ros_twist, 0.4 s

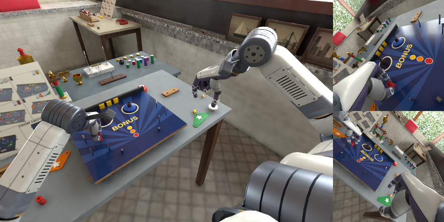R 382 -441 1007, 0 0 -100, 100 10 0, 38, tips 15 11 125, 15 83 126, 6 43 74, -10 40 66, -22 39 60. L 588 -117 871, 0 0 -100, -87 50 0, 3, tips 15 -34 124, 16 -59 125, 7 -45 63, -10 -43 56, -22 -42 51. Base. Head -39 40. Camera 115 -54 1336, 59 -48 -65, -64 -77 0

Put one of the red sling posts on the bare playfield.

right_twist: {linear: {x: 0.000, y: 0.000, z: 0.000}, angular: {x: 0.00, y: 0.00, z: 0.00}}
right_gripper: {position: 0.038}
right_thumb: {thumb_x: 0.000, thumb_y: 0.000, thumb_z: 0.000}
right_index: {index_x: 0.000, index_y: 0.000, index_z: 0.000}
right_middle: {middle_x: 0.000, middle_y: 0.000, middle_z: 0.000}
right_ring: {ring_x: 0.000, ring_y: 0.000, ring_z: 0.000}
right_little: {little_x: 0.000, little_y: 0.000, little_z: 0.000}
left_twist: {linear: {x: 0.000, y: 0.000, z: -0.003}, angular: {x: 0.00, y: 0.00, z: 0.00}}
left_gripper: {position: 0.000}
left_thumb: {thumb_x: -0.003, thumb_y: 0.017, thumb_z: 0.006}
left_index: {index_x: -0.003, index_y: -0.014, index_z: 0.007}
left_middle: {middle_x: 0.000, middle_y: 0.000, middle_z: 0.000}
left_ring: {ring_x: 0.000, ring_y: 0.000, ring_z: 0.000}
left_little: {little_x: 0.000, little_y: 0.000, little_z: 0.000}
cmd_vel: {linear: {x: 0.000, y: 0.000}, angular: {z: 0.000}}
head: {pan: 0.00, tilt: 0.00}
